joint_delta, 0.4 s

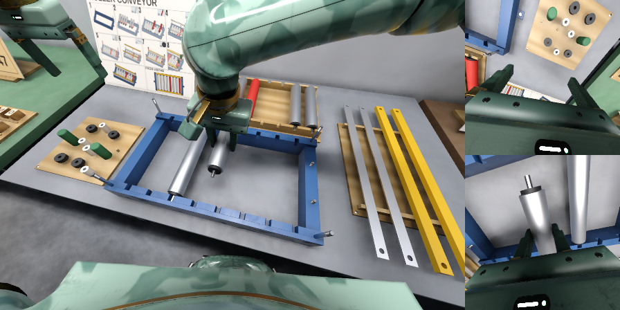R joints 129 5 -104 103 137 -89 128, 427 37 102, 0 0 -100, 18 98 0, 37. L joints 133 57 -104 83 148 -127 69, 557 397 196, 0 0 -100, 1 100 0, 110. Torso joints 191. Base. Head 3 57. Camera 205 4 401, 54 3 -84, 5 -100 0

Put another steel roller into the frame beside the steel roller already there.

R513413508521485550579463 B500500500
